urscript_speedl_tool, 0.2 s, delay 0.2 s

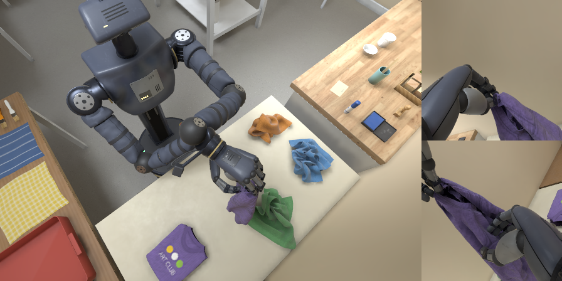R 113 691 135, 90 8 -44, -44 0 -90, 31, tips 15 23 124, 21 69 125, 4 69 125, -12 70 122, -28 74 110. L 121 547 87, 52 76 -38, -62 65 45, 0, tips 15 -43 124, 21 -56 127, 4 -55 126, -13 -47 121, -27 -49 109. Base. Camera 1839, 2 92 38, 100 -2 0

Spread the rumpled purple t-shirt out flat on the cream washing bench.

speedl(in_tool([0.000, 0.000, 0.000, 0.00, 0.00, 0.00]), a=5) # right
rq_move(206) # right
set_thumb([0.000, 0.010, 0.000]) # right
set_index([0.000, -0.015, 0.000]) # right
set_middle([0.000, -0.016, 0.000]) # right
set_ring([0.000, -0.016, 0.000]) # right
set_little([0.000, -0.016, 0.000]) # right
speedl(in_tool([0.000, 0.000, 0.000, 0.00, 0.00, 0.00]), a=5) # left
rq_move(255) # left
set_thumb([0.000, 0.000, 0.000]) # left
set_index([0.000, 0.000, 0.000]) # left
set_middle([0.000, 0.000, 0.000]) # left
set_ring([0.000, 0.000, 0.000]) # left
set_little([0.000, 0.000, 0.000]) # left
set_base([0.000, 0.000, 0.00])
